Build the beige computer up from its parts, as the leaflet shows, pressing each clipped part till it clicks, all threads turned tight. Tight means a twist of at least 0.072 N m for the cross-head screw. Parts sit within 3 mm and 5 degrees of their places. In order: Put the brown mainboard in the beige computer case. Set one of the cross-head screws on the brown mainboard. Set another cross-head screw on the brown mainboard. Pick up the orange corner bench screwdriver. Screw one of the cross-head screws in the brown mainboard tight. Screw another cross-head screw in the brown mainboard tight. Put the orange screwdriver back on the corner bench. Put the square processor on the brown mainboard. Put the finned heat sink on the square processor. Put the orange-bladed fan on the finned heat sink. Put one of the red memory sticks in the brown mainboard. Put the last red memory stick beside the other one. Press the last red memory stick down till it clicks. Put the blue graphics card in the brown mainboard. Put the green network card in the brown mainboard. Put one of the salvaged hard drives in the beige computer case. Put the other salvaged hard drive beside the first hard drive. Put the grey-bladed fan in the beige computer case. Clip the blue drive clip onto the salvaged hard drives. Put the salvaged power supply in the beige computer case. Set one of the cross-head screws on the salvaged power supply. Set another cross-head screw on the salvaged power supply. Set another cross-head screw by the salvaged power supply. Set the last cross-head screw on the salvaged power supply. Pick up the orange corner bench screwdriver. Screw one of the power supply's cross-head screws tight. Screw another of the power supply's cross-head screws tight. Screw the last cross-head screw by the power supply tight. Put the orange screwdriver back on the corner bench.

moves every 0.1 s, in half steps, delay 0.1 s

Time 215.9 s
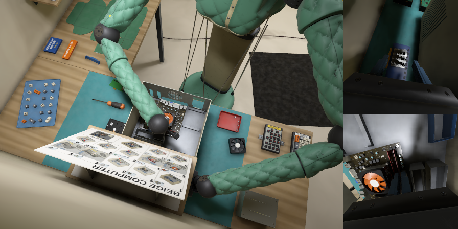C569 R488774332505599515470516406006e424703434 L500766271436574520530500595065e643667296

R499492504482500505500
R501492506479500505500
R501494506484500506500
hold
hold
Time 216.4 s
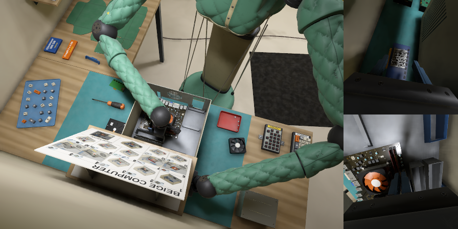C569 R488772332500600501470501405006e421703439 L500766272436574520530500595065e643667296

hold
R499496502500498500494
hold
R499496504498500499500
hold
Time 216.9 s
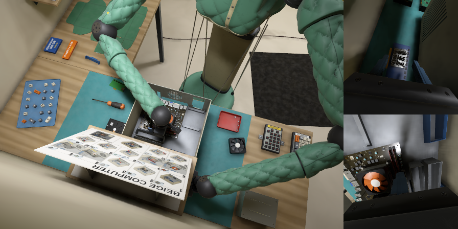C569 R488772332500600500471500404000e421703439 L500766271436574520530500595065e643667296

R501500503
R501506503
R501510503
R499510502
R501510503
